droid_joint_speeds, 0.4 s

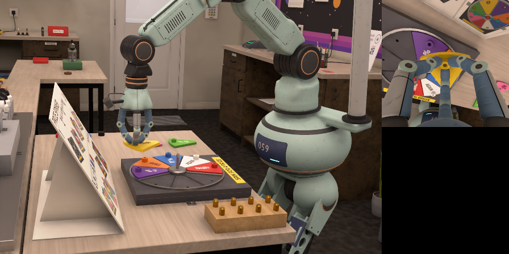R joints 2 40 81 0 51 112, 572 -23 120, 0 -1 -100, -40 -92 0, 13, tips 0 -15 145, 12 7 146, -13 7 146. Torso joints 283. Base. Camera 1178 1100 500, -56 -79 -26, -82 57 5

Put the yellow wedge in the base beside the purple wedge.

[-0.41, 0.17, -0.07, -0.08, -0.09, -0.18, 1.00, 0.000, 0.000, 0.000, 0.000, 0.000, 0.000, 0.000, 0.000, 0.000, 0.000, 0.000, 0.000, 0.000]
